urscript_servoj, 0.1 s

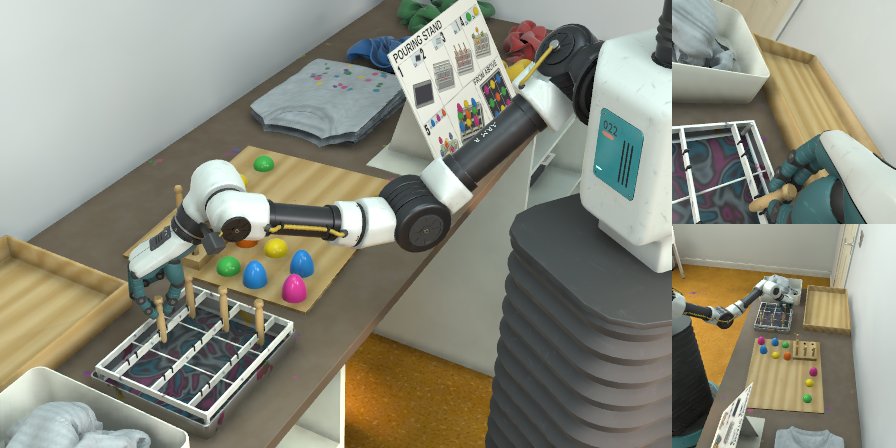R joints 46 6 65 -2 -71 11, 667 -307 92, 2 0 -100, 97 -23 1, 3, tips 15 36 124, 24 55 125, 5 52 124, -10 43 56, -22 42 51. Torso joints 340. Base. Camera 921 855 1025, -36 -75 -56, -90 43 0
servoj([0.7946, 0.1099, 1.1423, -0.0358, -1.2471, 0.1889])
rq_move(248)
set_thumb([0.015, 0.036, 0.124])
set_index([0.024, 0.055, 0.125])
set_middle([0.005, 0.052, 0.124])
set_ring([-0.010, 0.043, 0.056])
set_little([-0.022, 0.042, 0.051])
set_torso([0.340])
set_base([0.000, 0.000, 0.0000])

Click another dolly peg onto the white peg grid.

servoj([0.7846, 0.1101, 1.1241, -0.0349, -1.2251, 0.1899])
rq_move(255)
set_thumb([0.016, 0.051, 0.118])
set_index([0.022, 0.048, 0.122])
set_middle([0.005, 0.045, 0.121])
set_ring([-0.011, 0.043, 0.055])
set_base([0.000, 0.000, 0.0001])
